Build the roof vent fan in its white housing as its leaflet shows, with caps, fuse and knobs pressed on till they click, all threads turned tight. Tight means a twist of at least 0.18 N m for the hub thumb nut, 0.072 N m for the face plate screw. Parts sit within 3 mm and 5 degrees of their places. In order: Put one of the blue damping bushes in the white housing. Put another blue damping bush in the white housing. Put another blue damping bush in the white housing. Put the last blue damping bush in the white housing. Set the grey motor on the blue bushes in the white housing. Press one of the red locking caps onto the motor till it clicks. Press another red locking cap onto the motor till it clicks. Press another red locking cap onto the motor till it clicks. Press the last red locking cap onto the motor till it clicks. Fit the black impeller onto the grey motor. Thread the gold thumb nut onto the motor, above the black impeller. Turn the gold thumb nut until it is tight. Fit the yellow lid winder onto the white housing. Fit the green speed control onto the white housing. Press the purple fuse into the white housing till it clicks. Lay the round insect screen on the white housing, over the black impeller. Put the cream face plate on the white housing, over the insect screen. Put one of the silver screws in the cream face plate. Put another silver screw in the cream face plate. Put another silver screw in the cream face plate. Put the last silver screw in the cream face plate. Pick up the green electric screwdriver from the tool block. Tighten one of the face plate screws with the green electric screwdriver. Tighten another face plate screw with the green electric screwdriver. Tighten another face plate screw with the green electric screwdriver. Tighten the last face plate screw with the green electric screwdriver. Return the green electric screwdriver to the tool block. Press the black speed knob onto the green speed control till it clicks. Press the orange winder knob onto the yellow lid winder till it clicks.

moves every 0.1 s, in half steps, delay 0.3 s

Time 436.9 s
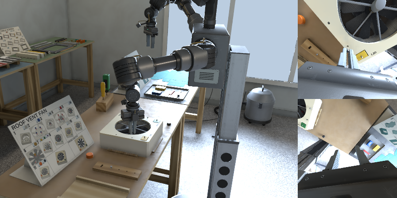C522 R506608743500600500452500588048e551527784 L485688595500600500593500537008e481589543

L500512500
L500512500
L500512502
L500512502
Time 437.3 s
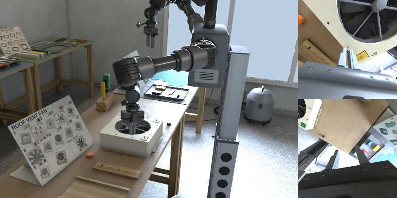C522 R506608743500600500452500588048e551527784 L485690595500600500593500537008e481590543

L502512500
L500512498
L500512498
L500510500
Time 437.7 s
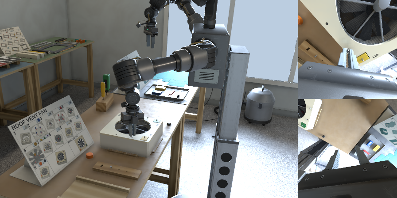C522 R506608743500600500452500588048e551527784 L485692596500600500593500537008e481592543

L500510500
L500510500
hold
L500500500
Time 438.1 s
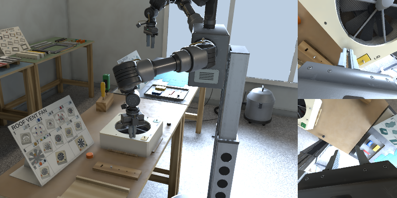C522 R506608743500600500452500588048e551527784 L485695595500600500593500537008e481594543

hold
hold
hold
hold
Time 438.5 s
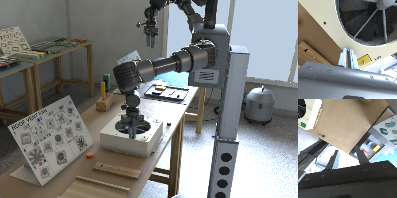C522 R506608743500600500452500588048e551527784 L485695595500600500593500537008e481594543

hold
L500500500500500500512
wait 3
L502498500
L500486498
L497472495
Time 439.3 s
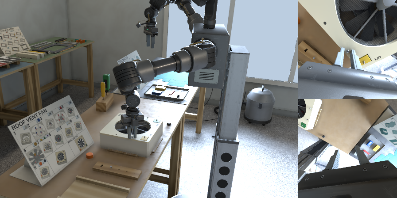C522 R506608743500600500452500588048e551527784 L485695595500600500593500537020e481594543

L488472481
L476482462
L462500436
L450514416
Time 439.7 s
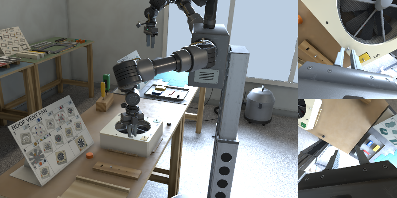C522 R506608743500600500452500588048e551527784 L484691594500600500593500537020e482591541

L441528400
L440536396
L447542395500498500500e534510459
L453542403e528506468
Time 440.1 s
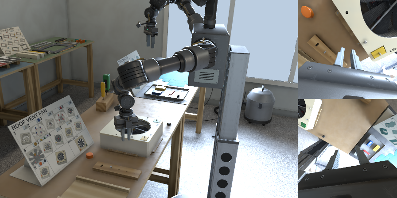C522 R506608743500600500452500588048e551527784 L475693578500600500593500537020e489590530

L463534421501500502500
L474522445
L486510470
L494502488
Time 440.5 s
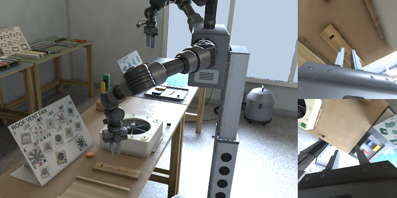C522 R506608743500600500452500588048e551527784 L465701558500600501593499538020e495592523

hold
hold
hold
L500516502
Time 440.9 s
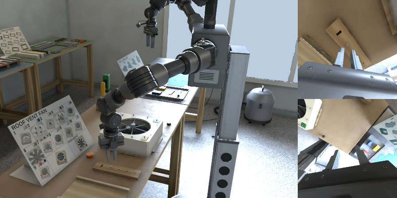C522 R506608743500600500452500588048e551527784 L463703554500600501593500537020e496593522

L500534502498500500500
L499542504
L499542504
L500536502
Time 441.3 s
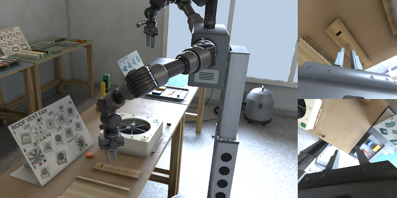C522 R506608743500600500452500588048e551527784 L463706555500600500593500538020e495595523

L500528500
hold
L500504500
hold
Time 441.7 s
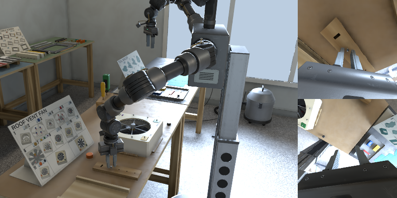C522 R506608743500600500452500588048e551527784 L463714555500600500593500537020e494600526

L500500500500500500480
hold
hold
hold
hold
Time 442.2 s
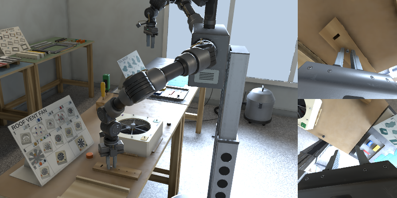C522 R506608743500600500452500588048e551527784 L462714555500600500593500537016e494600526

hold
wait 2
L500480502
L500456508
L501434529500502500500
